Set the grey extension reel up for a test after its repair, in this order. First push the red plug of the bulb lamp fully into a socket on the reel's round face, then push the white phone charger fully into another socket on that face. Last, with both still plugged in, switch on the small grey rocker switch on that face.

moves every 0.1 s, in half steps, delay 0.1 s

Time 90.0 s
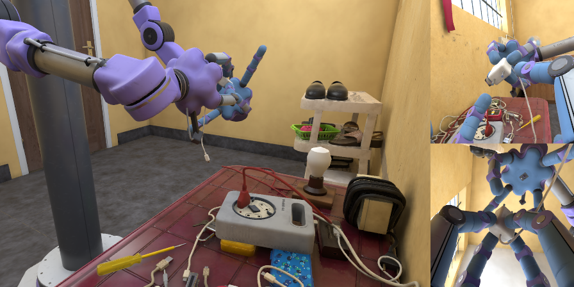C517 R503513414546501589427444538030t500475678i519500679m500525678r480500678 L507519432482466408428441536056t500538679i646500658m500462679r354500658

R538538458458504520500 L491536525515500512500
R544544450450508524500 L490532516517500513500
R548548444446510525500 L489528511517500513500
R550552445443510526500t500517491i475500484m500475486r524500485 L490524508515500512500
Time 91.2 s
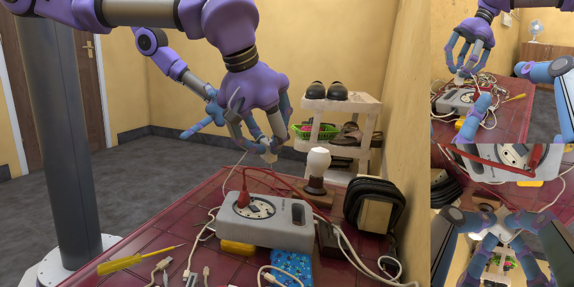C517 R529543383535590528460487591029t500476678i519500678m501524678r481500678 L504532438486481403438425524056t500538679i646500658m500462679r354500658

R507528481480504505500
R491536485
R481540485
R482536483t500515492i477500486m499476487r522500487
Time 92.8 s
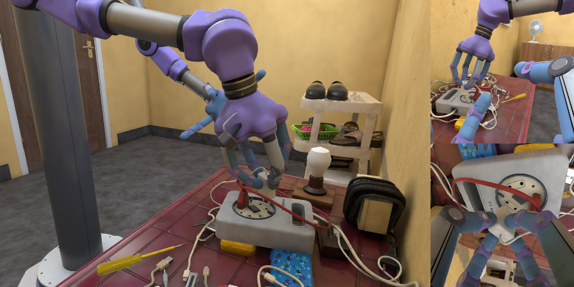C517 R526557373531594512463500593029t500476678i518500678m501524678r481500678 L504532438486481403438425524056t500538679i646500658m500462679r354500658

hold
hold
hold
hold
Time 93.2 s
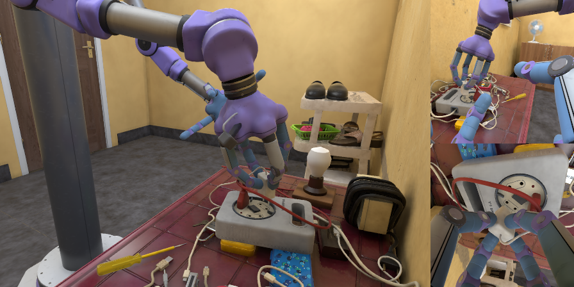C517 R526557373531594512463500593029t500476678i518500678m501524678r481500678 L504532438486481403438425524056t500538679i646500658m500462679r354500658

hold
hold
hold
hold
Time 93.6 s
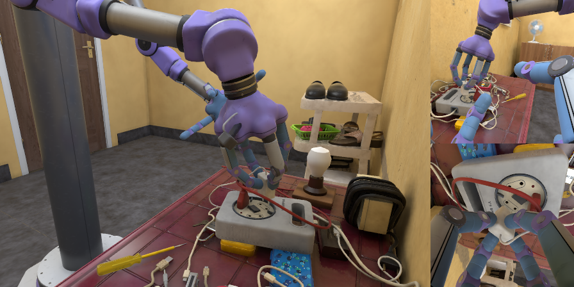C517 R526557373531594513463500593029t500476678i518500678m501524678r481500678 L504532438486481403438425524056t500538679i646500658m500462679r354500658

hold
hold
hold
hold
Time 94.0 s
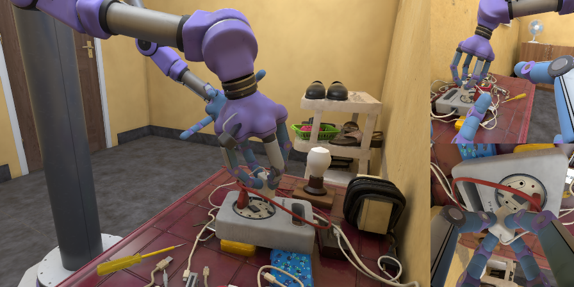C517 R526557373531594513463500593029t500476678i518500678m501524678r481500678 L504532438486481403438425524056t500538679i646500658m500462679r354500658

hold
hold
hold
hold
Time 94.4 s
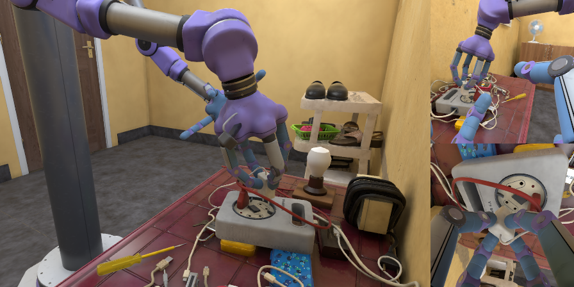C517 R526557373531594513463500593029t500476678i518500678m501524678r481500678 L504532438486481403438425524056t500538679i646500658m500462679r354500658

hold
hold
hold
hold
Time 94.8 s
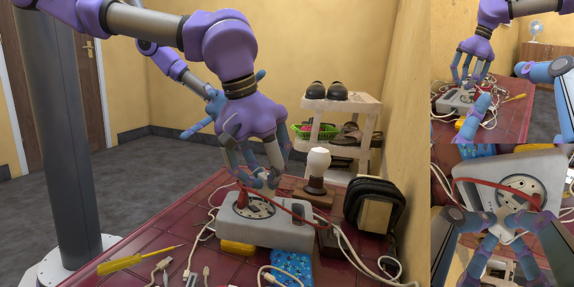C517 R526557373531594513463500593029t500476678i518500678m501524678r481500678 L504532438486481403438425524056t500538679i646500658m500462679r354500658

hold
hold
hold
hold
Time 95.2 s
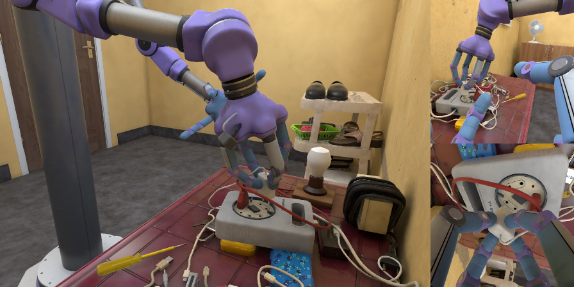C517 R526557373531594513463500593029t500476678i518500678m501524678r481500678 L504532438486481403438425524056t500538679i646500658m500462679r354500658

hold
hold
hold
hold
